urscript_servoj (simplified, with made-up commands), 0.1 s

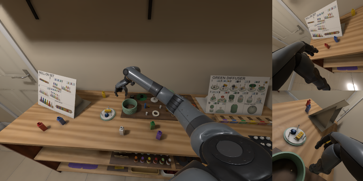R joints 52 38 -32 71 78 -73 -37, 694 -173 123, -1 0 -100, 47 88 0, 33, tips 17 12 124, 27 80 125, 6 44 75, -13 40 66. L joints -6 57 37 135 67 -99 20, 427 428 291, 0 1 -100, -100 0 0, 96, tips 17 13 122, 29 -106 123, 6 -107 125, -18 -107 121. Torso joints 704. Base. Head -25 38. Camera 128 -37 611, 71 -33 -62, -43 -90 0
right: servoj([0.9118, 0.6701, -0.5519, 1.2393, 1.3669, -1.2774, -0.6379])
right: rq_move(168)
right: set_thumb([0.017, 0.012, 0.124])
right: set_index([0.027, 0.080, 0.125])
right: set_middle([0.006, 0.044, 0.075])
right: set_ring([-0.013, 0.040, 0.066])
left: servoj([-0.1040, 0.9947, 0.6454, 2.3523, 1.1622, -1.7321, 0.3437])
left: rq_move(0)
left: set_thumb([0.017, 0.013, 0.122])
left: set_index([0.029, -0.106, 0.123])
left: set_middle([0.006, -0.107, 0.125])
left: set_ring([-0.018, -0.107, 0.121])
set_torso([0.704])
set_base([0.000, 0.000, 0.0000])
set_head([-0.4403, 0.6670])

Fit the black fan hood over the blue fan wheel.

right: servoj([0.9014, 0.7007, -0.5313, 1.1873, 1.3068, -1.2157, -0.5471])
right: rq_move(171)
right: set_thumb([0.017, 0.013, 0.124])
right: set_index([0.026, 0.079, 0.125])
right: set_ring([-0.013, 0.040, 0.067])
set_base([0.000, 0.000, -0.0001])
set_head([-0.4379, 0.6670])
